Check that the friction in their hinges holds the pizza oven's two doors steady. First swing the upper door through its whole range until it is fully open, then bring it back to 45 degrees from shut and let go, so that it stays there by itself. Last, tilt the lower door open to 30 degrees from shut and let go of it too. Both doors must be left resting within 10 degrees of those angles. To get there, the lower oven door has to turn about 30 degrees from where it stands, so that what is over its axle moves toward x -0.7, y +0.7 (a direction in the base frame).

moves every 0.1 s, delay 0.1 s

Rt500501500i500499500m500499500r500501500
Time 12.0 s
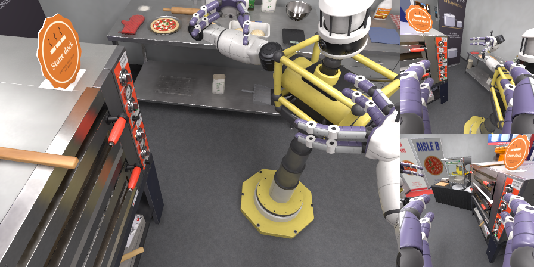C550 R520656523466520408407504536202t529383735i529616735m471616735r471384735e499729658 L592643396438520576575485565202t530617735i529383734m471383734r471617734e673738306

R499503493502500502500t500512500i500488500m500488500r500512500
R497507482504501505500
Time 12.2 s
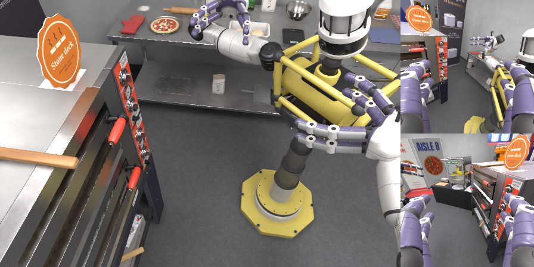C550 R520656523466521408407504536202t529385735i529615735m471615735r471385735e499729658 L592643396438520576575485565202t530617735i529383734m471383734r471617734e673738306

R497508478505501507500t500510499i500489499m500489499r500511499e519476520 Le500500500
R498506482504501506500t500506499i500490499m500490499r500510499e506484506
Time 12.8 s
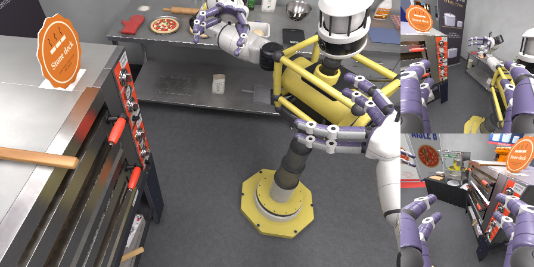C550 R517661512461525411408490537162t529403734i529590735m471590735r471410735e501719660 L592643396438520576575485565202t530617735i529383734m471383734r471617734e673738306

R496505485503501505500t500508500i500488500m500488500r500512500
R493508479504501506500t500509500i500488500m500488500r500512500
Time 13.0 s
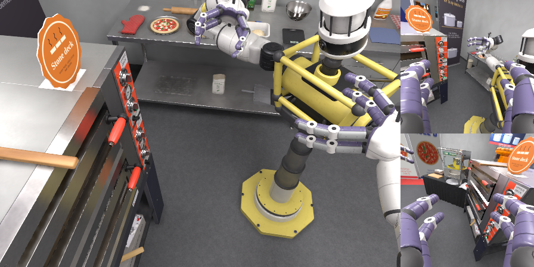C550 R516662509460525412408486537149t529409734i529583734m471583734r471417734e497718655 L592643396438520576575485565202t530617735i529383734m471383734r471617734e673738306

R488511466508502509500t500509500i500488500m500488500r500512500
R483515456510503513500t500510500i500488500m500488500r500512500
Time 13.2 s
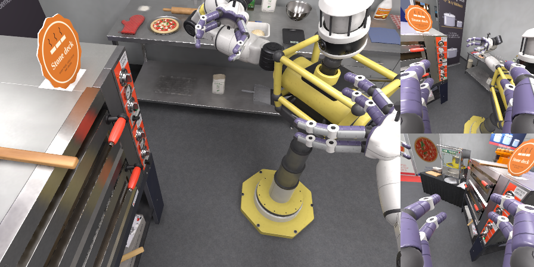C550 R515663504458526413409480538135t529415734i529575734m471575734r471425734e493717649 L592643396438520576575485565202t530617735i529383734m471383734r471617734e673738306

R479516450511503515500t500510500i500488500m500488500r500512500
R477516450511503516500t500510500i500488500m500488500r500512500e475482442
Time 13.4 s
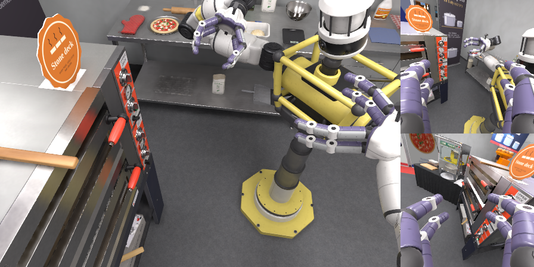C550 R510667494454529416413468537121t529421734i529568734m471568734r471432734e485713637 L592643395438520576574485565202t530617735i529383734m471383734r471617734e673737306

R474515452511503515500t500510500i500488500m500488500r500512500e481484450
R471515452511503515500t500511500i500488500m500488500r500512500e485487453
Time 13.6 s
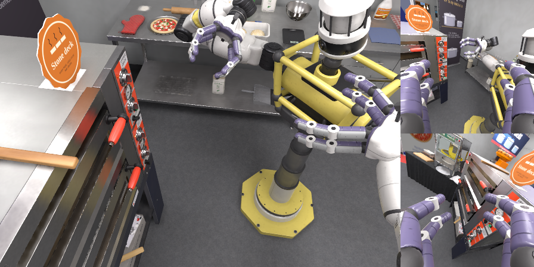C550 R505670484449531420418455535107t529428734i529560734m471560734r471440734e479710624 L592643396438520576575485565202t530617735i529383734m471383734r471617734e673738306

R469514453511503515500t500512500i500488500m500488500r500512500
R467512455510503515500t500512500i500495500m500495500r500505500
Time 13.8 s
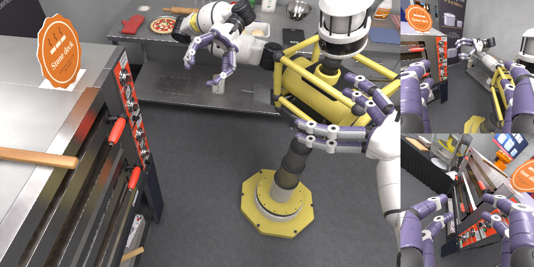C550 R499673474445532423423444532092t529435734i529553734m471553734r471447734e476707614 L592643396438520576575485565202t530617735i529383734m471383734r471617734e673737306

R464512456510503515500t500512500i500496500m500496500r500504500
R462512456510503515500t500512500r500502500e493499465
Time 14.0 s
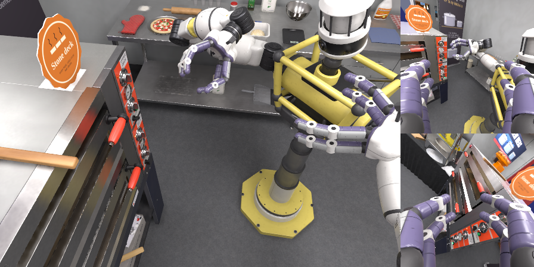C550 R492676465440532427430434529080t529443734i529549734m471549734r471451735e473706605 L592643396438520576575485565202t530617735i529383734m471383734r471617734e673738306

R461511458509502514500t500503500i500491499m500491499r500509499e496499471
R460509460509502514500t500501500i500499500m500499500r500501500e496502473
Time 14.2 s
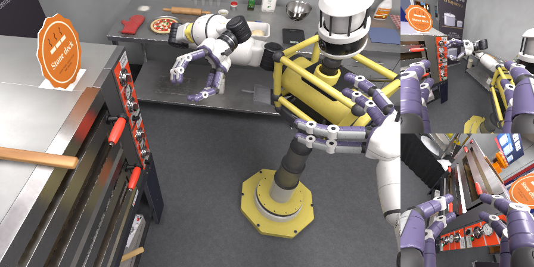C550 R483678456435532431438425524071t529451734i529548734m471548734r471453734e472706597 L592643396438520576575485565202t530617735i529383734m471383734r471617734e673738306

R457508461509502514500t500506499i500493499m500493499r500507499e496504476
R456508462508502514500t500504500i500503500m500503500r500497500e497505478
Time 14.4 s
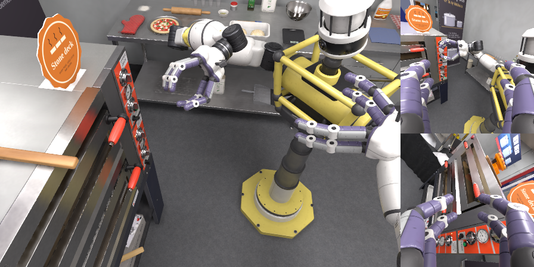C550 R475680447431530434446418519069t529450734i529544734m471544734r471456734e471705590 L592643396438520576575485565202t530617735i529383734m471383734r471617734e673738306

R456507464508502513500e496511477
R458506467507501513500i500504501m500504501r500496501e497512480
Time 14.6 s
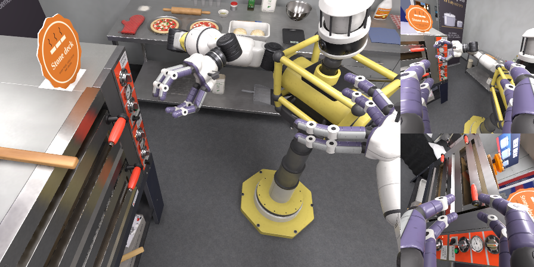C550 R465681439427528437454412514064t529454734i529544734m471544734r471456734e470706585 L592643395438520576575485565202t530617735i529383734m471383734r471617734e673738306

R460506470507501511500e498508484
R468505477505501509500e499504490
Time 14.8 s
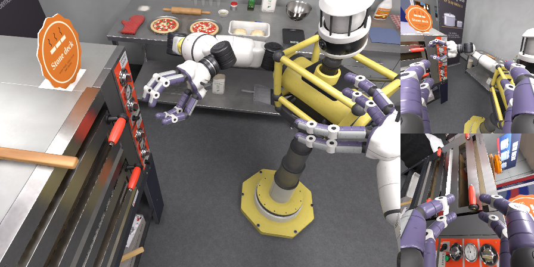C550 R457682432424526440462408508067t529454734i529546734m471546734r471454734e470707579 L592643396438520576575485565202t530617735i529383734m471383734r471617734e673738306

R478502486503501507500
R487501492
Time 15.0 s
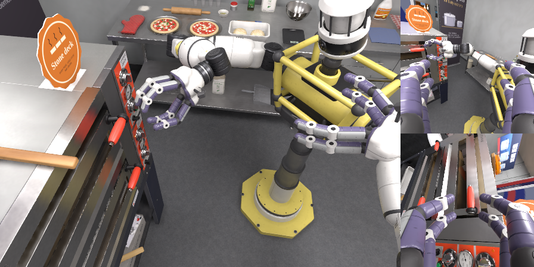C550 R451683428422524442467406505068t529454734i529547735m471547735r471453735e469708576 L592643395438520576575485565202t530617735i529383734m471383734r471617734e673738306

R494501497500500502500
hold
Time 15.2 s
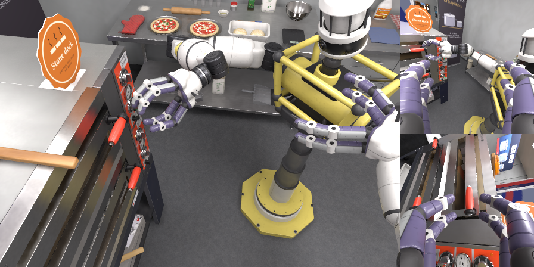C550 R449683426422523442469405504068t529454734i529547735m471547735r471453735e469708575 L592643396438520576575485565202t530617735i529383734m471383734r471617734e673738306

hold
R499500501
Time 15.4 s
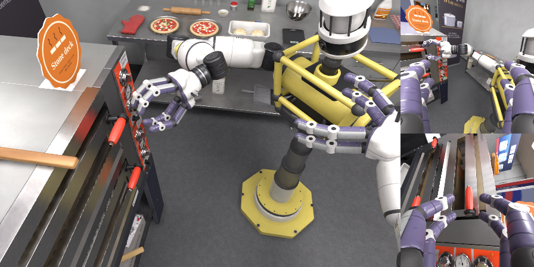C550 R448683427422522442470405504068t529454734i529547735m471547735r471453735e469708575 L592643396438520576575485565202t530617735i529383734m471383734r471617734e673738306

hold
Rt500502500i500497500m500497500r500503500
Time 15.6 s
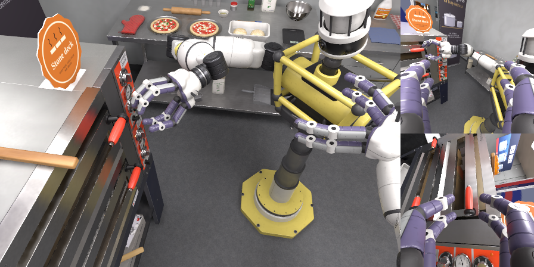C550 R448683427422522442469405505068t529454734i529547735m471547735r471453735e469708575 L592643396438520576575485565202t530617735i529383734m471383734r471617734e673738306

R496500498t500505500i500495500m500495500r500505500
R490501494i500495500m500495500r500505500
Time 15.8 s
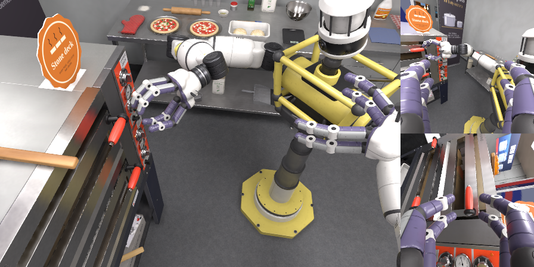C550 R448683427422522442470405505065t529455734i529545735m471545735r471455735e469708575 L592643396438520576575485565202t530617735i529383734m471383734r471617734e673738306

R482503489t500505500i500495500m500495500r500505500
R476505485t500505500i500495500m500495500r500505500e500503495
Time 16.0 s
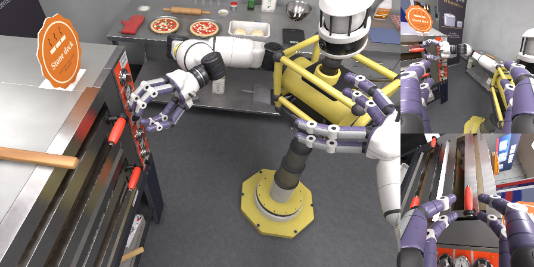C550 R445683425422523442469405504058t529458734i529542735m471542735r471458735e469709575 L592643396438520576575485565202t530617735i529383734m471383734r471617734e673738306

R472506484t500505500i500495500m500495500r500505500e500503495
R472506483t500504500i500495500m500495500r500505500
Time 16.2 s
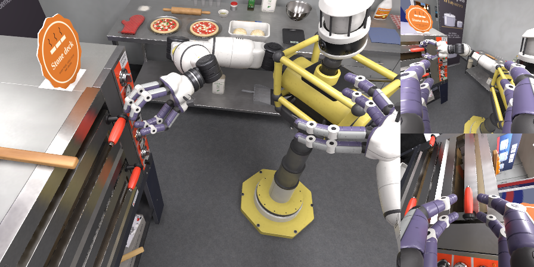C550 R440685422421523443469405504051t529462734i529539735m471539735r471461735e469709573 L592643396438520576575485565202t530617735i529383734m471383734r471617734e673738306

R474506483t500504500i500495500m500495500r500505500
R477506484t500504500i500495500m500495500r500505500
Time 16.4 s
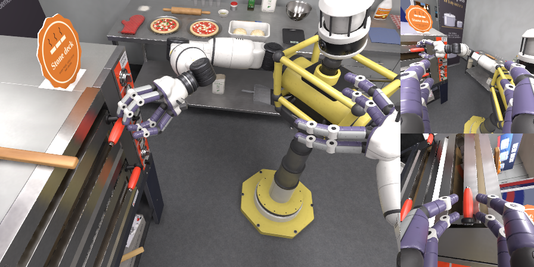C550 R434686418421523443469405504046t529464734i529536735m471536735r471464735e469710572 L592643396438520576575485565202t530617735i529383734m471383734r471617734e673738306

R481505486t500504500i500495500m500495500r500505500
R484505489t500504500i500495500m500495500r500505500e500502496
